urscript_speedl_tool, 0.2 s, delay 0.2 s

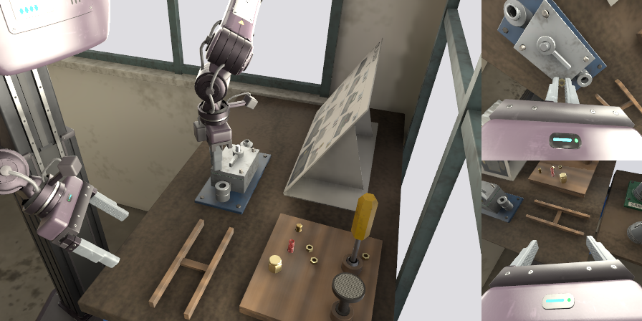R -222 526 484, 68 73 6, 9 0 -100, 98. L -58 567 755, 0 100 1, 33 1 -95, 12. Base. Camera 1463, 0 60 80, 100 0 0

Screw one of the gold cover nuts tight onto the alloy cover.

speedl(in_tool([0.000, 0.000, 0.000, 0.00, 0.00, 0.00]), a=5) # right
rq_move(27) # right
speedl(in_tool([-0.001, 0.001, 0.001, 0.00, 0.01, 2.20]), a=5) # left
rq_move(255) # left
set_base([0.000, 0.000, 0.00])
